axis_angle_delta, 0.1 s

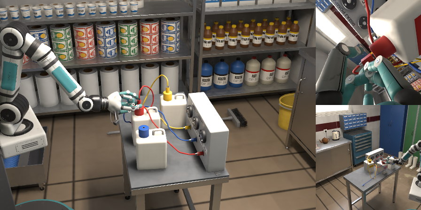R 588 -213 221, 97 -16 -19, 17 99 1, 32, tips 0 -30 147, -15 4 116, 10 14 150, -14 21 147, 21 8 90. Base. Camera -87 -1579 1071, 43 75 -49, 86 -50 -1

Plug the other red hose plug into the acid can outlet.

position: 0.3 0.0 1.0; rotation: -0.01 0.02 -1.00 2.4; gripper: 3.1; thumb: 0.0 -0.1 0.0; index: -0.2 0.3 -0.4; middle: 0.2 0.0 -0.3; ring: 0.0 0.0 0.0; little: -0.1 -0.1 0.3
base: 0.0 0.0 0.0
